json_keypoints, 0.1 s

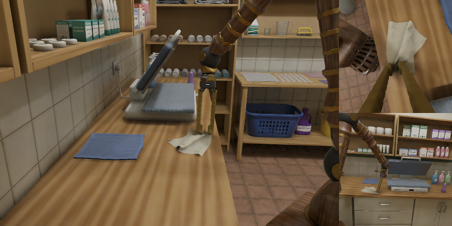R 562 123 929, -15 19 -97, 78 62 0, 22. Camera -241 1030 1415, 72 -62 -32, -65 -76 0
{"arm": {"points": [579.7, 100.1, 1045.1, 545.3, 109.9, 928.6, 578.2, 136.1, 928.7]}}

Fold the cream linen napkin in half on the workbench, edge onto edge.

{"arm": {"points": [579.5, 100.3, 1045.3, 541.9, 107.3, 928.8, 581.3, 138.7, 928.9]}}
